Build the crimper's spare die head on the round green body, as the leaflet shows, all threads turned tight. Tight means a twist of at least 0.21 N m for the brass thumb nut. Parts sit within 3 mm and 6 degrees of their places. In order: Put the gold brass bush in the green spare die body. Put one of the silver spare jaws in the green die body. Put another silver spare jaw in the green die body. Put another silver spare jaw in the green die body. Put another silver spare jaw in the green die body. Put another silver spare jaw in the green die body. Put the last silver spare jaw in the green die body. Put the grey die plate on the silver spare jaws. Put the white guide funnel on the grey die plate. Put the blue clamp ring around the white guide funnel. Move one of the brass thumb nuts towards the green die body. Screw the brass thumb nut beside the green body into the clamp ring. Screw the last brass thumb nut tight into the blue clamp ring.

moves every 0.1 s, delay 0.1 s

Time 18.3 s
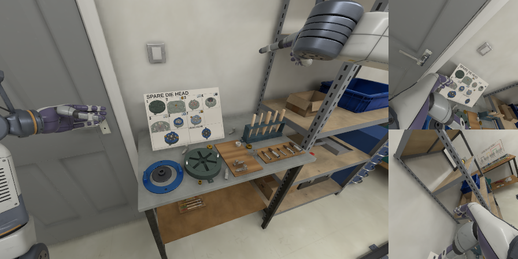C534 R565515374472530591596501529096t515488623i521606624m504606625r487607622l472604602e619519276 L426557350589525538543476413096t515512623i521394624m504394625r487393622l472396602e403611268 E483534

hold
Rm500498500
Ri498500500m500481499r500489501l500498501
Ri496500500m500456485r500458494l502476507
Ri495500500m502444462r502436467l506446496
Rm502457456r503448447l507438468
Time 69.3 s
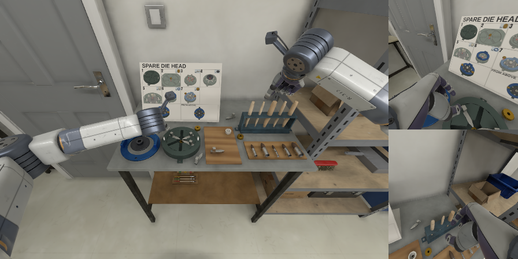C543 R570571372479594527580501560012t515528624i516565625m506543574r490540566l479539559e618557287 L464610366533584543580499440011t515472624i515434626m507456574r490460566l479460559e394575299 E500543

R477510561497508497500t500503499i500496499m500500499r500500499l501500500 L447500493503483499500e476498479
R477520559497508497500t500498501i500503501m500500501r500500501l500500501 L453500494502486499500
R480534552497507497500 L461501495501489500500
R484545545498507497500 L469500496501492500500
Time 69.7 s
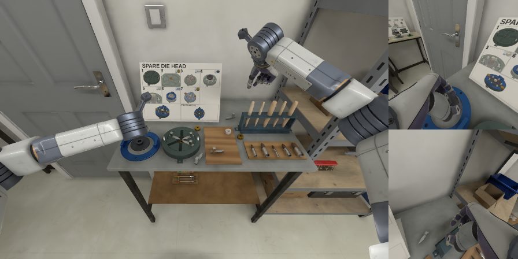C543 R561576396485596523586501551011t515528624i515564625m506543574r490540566l479539560e597553305 L443610364523582552592499460011t515472624i515434626m507456574r490460566l479460559e384574290 E500543

R489555535498507497500 L482500498
R492561527498507497500 L493500499
R494561518498506498500
R497558512498505498500
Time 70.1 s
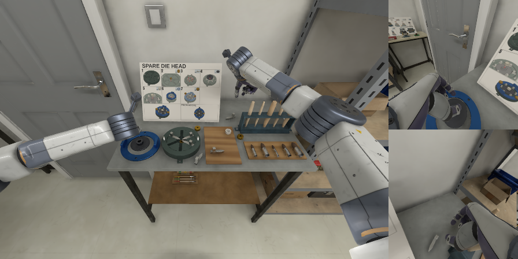C543 R556597409490597520590500543013t515527624i515566625m506543574r490540566l478539560e577558313 L436610363521582554593500464011t515472624i515434626m507456574r490460566l479460559e380574286 E500543

R499551507499504499500
R499542504499504499500
R500532502
R500524501
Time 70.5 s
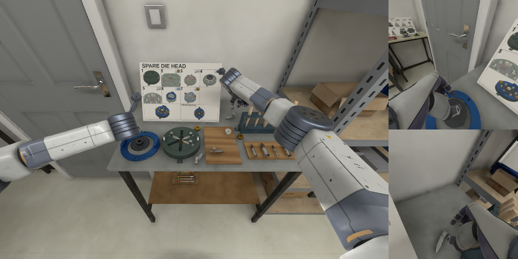C543 R555616411493598518592500538013t515527624i515566625m506543574r490540566l478539560e566566314 L436610363520582554593500464011t515472624i515434626m507456574r490460566l479460559e379574286 E500543

R501513500500501500500
hold
L500500500500499500500
hold
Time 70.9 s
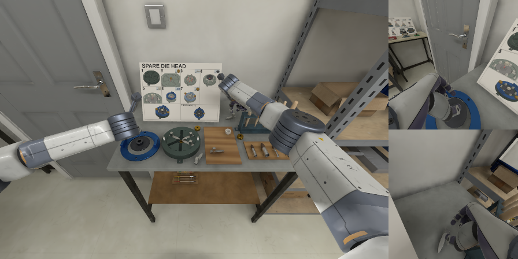C543 R556620411493598518593500537013t515527624i515566625m506543574r490540566l478539560e563568314 L436610363520582554593500464011t515472624i515434626m507456574r490460566l479460559e380574286 E500543

L500500500
hold
R499503501500499500500
R499508501500498500500
R498513501
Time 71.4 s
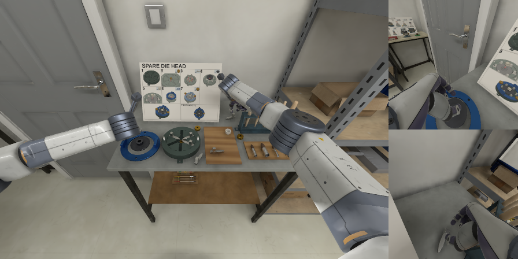C543 R556620411493598518593500538013t515527624i515566625m506543574r490540566l478539560e563568314 L436610363520582554594500465011t515472624i515434626m507456574r490460566l479460559e380574286 E500543

R499514501500499500500
R500511501500499500500
R501507500
R500504500t500506500i500495500
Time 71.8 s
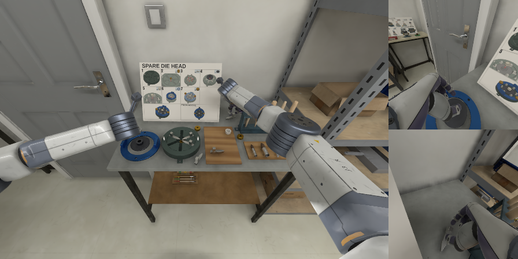C543 R555625412492598518592500539013t515527624i515566625m506543574r490540566l478539560e562571314 L436610363520582554594500465011t515472624i515434626m507456574r490460566l479460559e380574286 E500543

R500502500
R500501500i500495500
Rt500505500i500495500
Rt500504500i501495500
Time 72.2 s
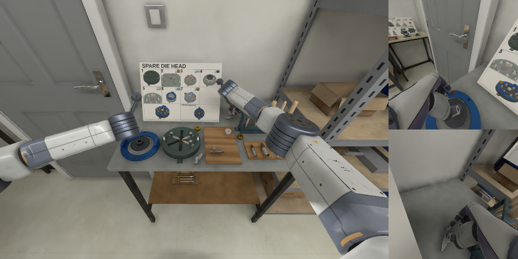C543 R555626412492598518592500540005t515532624i516562625m506543574r490540566l478539560e562571314 L436610363520582554594500465011t515472624i515434626m507456574r490460566l479460559e380574286 E500543

Rt500504500i501495500
Rt500501500i500498500
Rt500506498i500494498m500500499r500500499l500500499
Rt501512496i502488496m500500497r500500497l501500497
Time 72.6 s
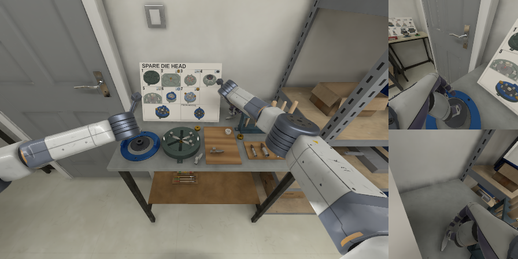C543 R555626412492598518592500540002t515534625i516559626m506543574r490540566l478539560e562571314 L436610363520582554594500465011t515472624i515434626m507456574r490460566l479460559e380574286 E500543

Rt501515494i502486494
R499495500500499499500t501514495m500500497r500500497
R498485499500497499500t501515495i502485494m500500497r500500497l501500497
R491476496501493499500m500500497
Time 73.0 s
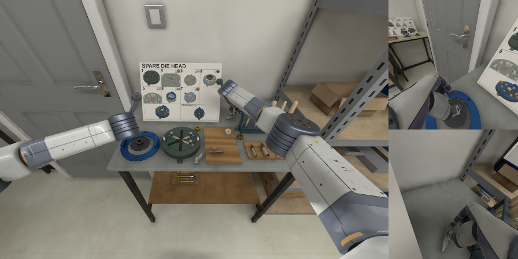C544 R555626412493598518591499540000t515536624i516557625m506544571r490540563l479539557e562571314 L436610363520582554594500465011t515472624i515434626m507456574r490460566l479460559e380574286 E500543

R481473490501489499500t502515495i502486495m500500497r500500497e525496498
R466477484501484498500m500500497r500500497l500500498
R454484478501479498500
R447492475502475497500m500500497r500501497l500500498
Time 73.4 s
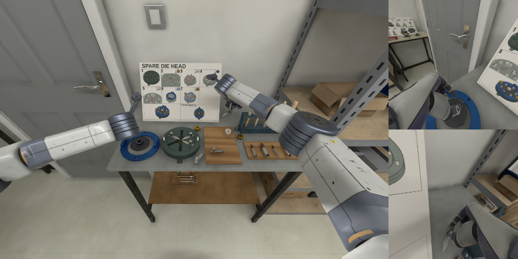C543 R545616407492598518583497555000t515536624i516558625m506544568r490540560l479539554e570569313 L436610363520582554594500465011t515472624i515434626m507456574r490460566l479460559e380574286 E500543

R443497473502472497500
R443500473503471497500m500500497l500501498
R442501473503470498500
R444501473503470499500m500501498r500501499e503507498
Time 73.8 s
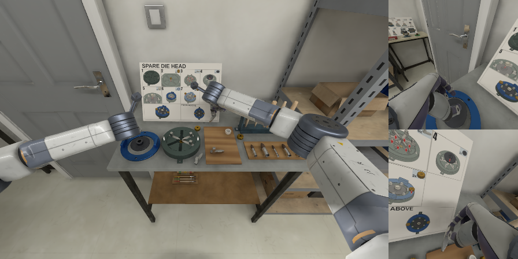C543 R523615397490598518556490582000t515536624i516557625m506544565r490541557l479540552e576570312 L436610363520582554594500465011t515472624i515434626m507456574r490460566l479460559e380574286 E500543

R444500473503471499500
R446500474504473499500m500501499l500501499
R450500477504477500500t503515495r499501499
R457500480503482500500
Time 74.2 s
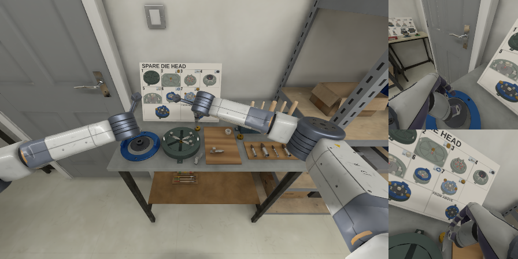C543 R501615387485597518521485597000t515536624i516557625m507545563r490542557l478541551e576572311 L436610363520582554594500465011t515472624i515434626m507456574r490460566l479460559e380574286 E500543

R464500483502486500500
R472502487501490500500
R480504490500493500500
R488504494500496501500
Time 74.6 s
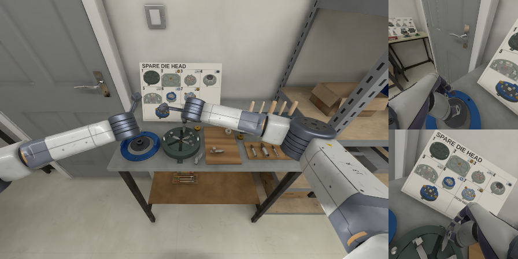C543 R487616380482597518503483598001t515536624i516557625m507545563r490542556l478541551e572573312 L436610363520582554594500465011t515472624i515434626m507456574r490460566l479460559e380574286 E500543

R495502498
hold
R501500500500500500500
hold
hold
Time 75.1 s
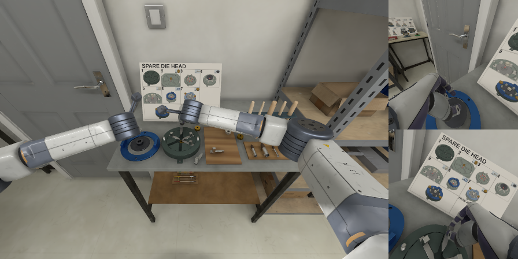C543 R485617379481597517501482598001t515536624i516557625m507545563r490542556l478541551e570573312 L436610363520582554594500465011t515472624i515434626m507456574r490460566l479460559e380574286 E500543

R500503499499501499500
R501506497499502499500
R500507494499502499500
R500506492
R500504492499500500500
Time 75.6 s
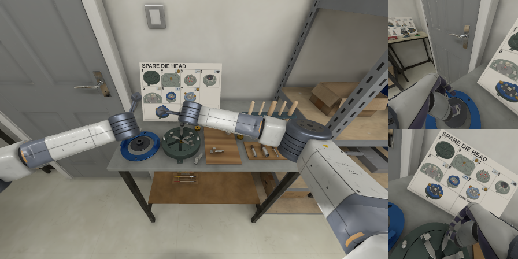C543 R485618378482597517502483599001t515536624i516557625m507545563r490542556l478541551e570574312 L436610363520582554594500465011t515472624i515434626m507456574r490460566l479460559e380574286 E500543

R501504492498500500500
R501503495496500500500
R500504498493500500500
R499504502491500500500
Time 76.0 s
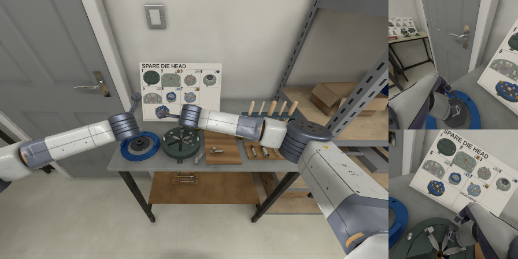C543 R485620375482597514502486599001t515536624i516557625m507545563r490542556l478541551e571575312 L436610363520582554594500465011t515472624i515434626m507456574r490460566l479460559e380574286 E500543

R499505504490500500500
R500504506491500500500
R500504505494500500500
hold
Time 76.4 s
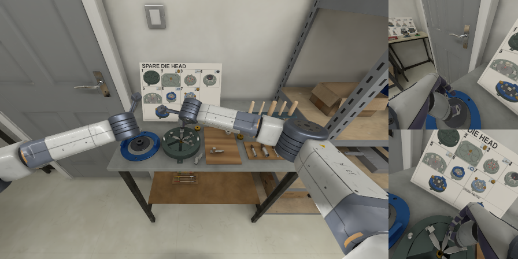C543 R485622376482598502503499600001t515536624i516558625m507545563r490542556l478541551e568574313 L436610363520582554594500465011t515472624i515434626m507456574r490460566l479460559e380574286 E500543

hold
hold
Rt501507498i501493498
Rt499500500i500499500
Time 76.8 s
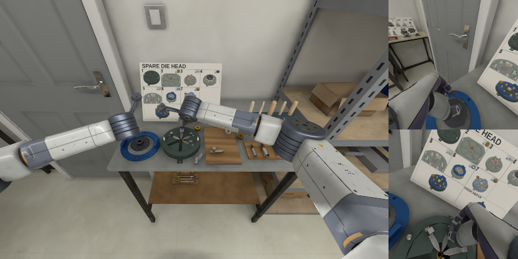C543 R485623377482598500503501600001t515536624i516558625m507545563r490542556l478541551e567574313 L436610363520582554594500465011t515472624i515434626m507456574r490460566l479460559e380574286 E500543

Rt500498500i500502500
Rt500496500i499504500
Rt500494500i499506500m500500502r500499502l500499501
Rt500494500i499506500m500498506r501497503l501498505
Rt500496500m500499504r500499506
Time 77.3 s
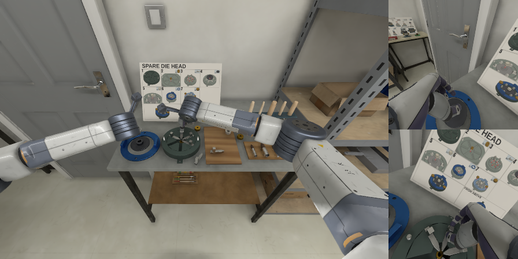C543 R485623377482598500503501600009t515531624i515563626m507545564r490542557l478541551e567574313 L436610363520582554594500465011t515472624i515434626m507456574r490460566l479460559e380574286 E500543

Rt500499500m500499507r500499504
Rr500500503l500501504
Rm500500505r500500502l500500503
R501494499500502500500i500499500r500500502l500500503 L499494500
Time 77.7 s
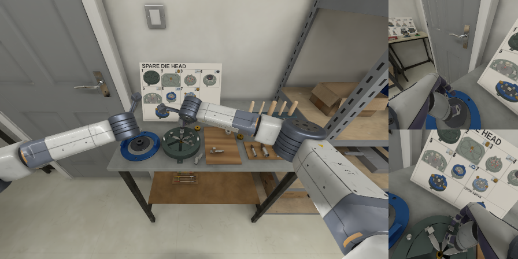C543 R485623377482598500503501600012t515528624i515566626m507543571r490540562l479540557e567574313 L436610363520582554594500465011t515472624i515434626m507456574r490460566l479460559e380574286 E500543

R504483497500505501500m499500502r500500502 L497483500
R512478490501513503500t500498500i500501500r500500502 L488475500
R525484480501525506500r500500502e521503496 L475472499e484483485
R534492471502535507500m500500501r500500502e523511493 L462478499e478483476
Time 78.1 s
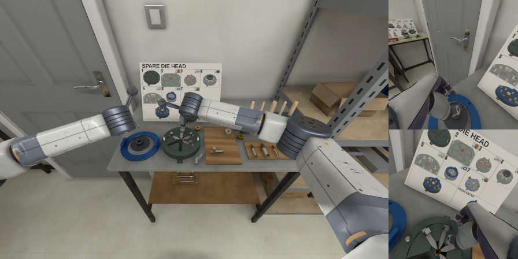C544 R488617374480598503515500599012t515528624i515566626m506543574r490540565l478539559e569572313 L433603363520582554594500465011t515472624i515434626m507456574r490460566l479460559e379572285 E500543

R536498469503540508500 L455487500e476488469
R533500470504542508500e512505496 L455496500e479492469
R531501471505542507500e506489501 L461500500e483493473
R531501471506542505500e501476505 L473501500
